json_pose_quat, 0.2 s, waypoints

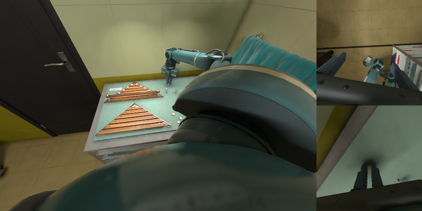R 426 -616 29, 0 0 -100, -98 -18 0, 11. L 302 435 237, 1 0 -100, 52 -85 0, 110. Base. Head -51 48. Camera 79 -61 503, 42 -52 -75, -78 -63 0
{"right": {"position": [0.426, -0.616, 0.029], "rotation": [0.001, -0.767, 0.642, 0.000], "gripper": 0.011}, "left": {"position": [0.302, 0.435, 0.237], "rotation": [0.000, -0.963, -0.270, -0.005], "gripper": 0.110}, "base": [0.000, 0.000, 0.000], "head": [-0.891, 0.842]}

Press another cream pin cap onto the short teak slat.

{"right": {"position": [0.426, -0.613, 0.061], "gripper": 0.000}}
